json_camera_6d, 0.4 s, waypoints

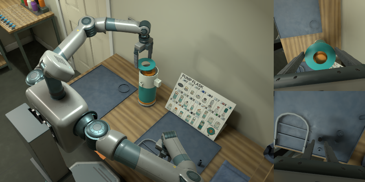R 167 422 1417, -1 68 74, 81 44 -39, 38. L 43 -199 1585, -1 68 73, 67 -54 51, 125. Base. Camera 1393, 1 -68 -73
{"right": {"position": [0.167, 0.422, 1.417], "rotation": [0.586, -0.593, 0.552, 0.810, 0.438, -0.389], "gripper": 0.038}, "left": {"position": [0.043, -0.199, 1.585], "rotation": [-0.742, -0.498, 0.450, 0.671, -0.536, 0.513], "gripper": 0.125}, "base": [0.000, 0.000, 0.000]}

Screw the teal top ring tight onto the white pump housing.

{"right": {"position": [0.167, 0.422, 1.417], "rotation": [0.586, -0.594, 0.552, 0.810, 0.438, -0.389], "gripper": 0.038}, "left": {"position": [0.064, -0.171, 1.589], "rotation": [-0.741, -0.498, 0.450, 0.671, -0.535, 0.513], "gripper": 0.114}, "base": [-0.001, 0.000, 0.000]}
